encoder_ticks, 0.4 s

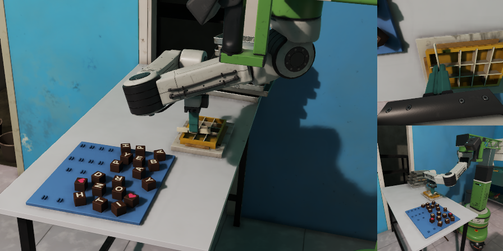R joints -29 75 101 121 -73 -88 82, 601 -186 70, -4 0 -100, 9 -100 0, 2. Torso joints 387. Base. Camera 289 1256 811, 20 -87 -45, -97 -24 4
1717,2898,3201,3423,1214,1046,2976,2,387,0,0,2048

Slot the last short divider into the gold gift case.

1748,2886,3213,3437,1223,1047,2989,0,387,0,0,2048
